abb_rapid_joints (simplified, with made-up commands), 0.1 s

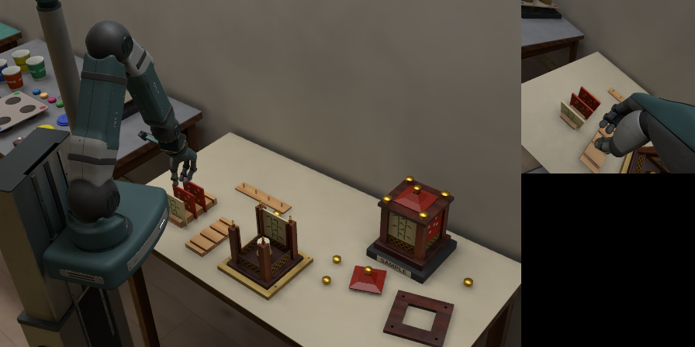R joints -88 25 134 -2 20, 52 409 223, -22 -20 -96, 31 91 -26, 17, tips 15 31 125, 24 62 125, 7 62 125. Torso joints 753. Base. Camera 844 -964 1361, -30 75 -59, 95 32 -7
MoveAbsJ [-87.6,25.3,133.8,-2.4,20.1], v10, fine, tool0;
g_MoveTo 16.5;
Set_thumb [15.0,30.9,125.0];
Set_index [24.1,62.5,125.5];
Set_middle [6.8,62.4,125.3];
Set_torso [753.2];
Set_base [0.0,0.0,0.0];

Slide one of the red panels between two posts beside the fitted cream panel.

MoveAbsJ [-87.8,26.0,133.4,-3.2,20.5], v40, fine, tool0;
g_MoveTo 16.8;
Set_thumb [14.9,31.1,124.9];
Set_index [24.1,62.4,125.5];
Set_middle [6.8,62.3,125.3];
